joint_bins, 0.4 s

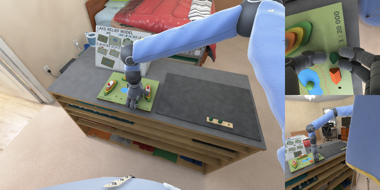R joints 95 4 -112 107 -70 -5 33, 605 147 27, 7 -1 -100, -93 35 -7, 24, tips 0 -23 158, 15 23 160, -15 23 160. Torso joints 766. Base. Camera 132 13 715, 61 12 -78, 20 -98 0

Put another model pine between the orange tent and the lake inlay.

140 142 134 145 123 135 131 31 128 129 128 128 126 127 128 127 128 132 128 128 128
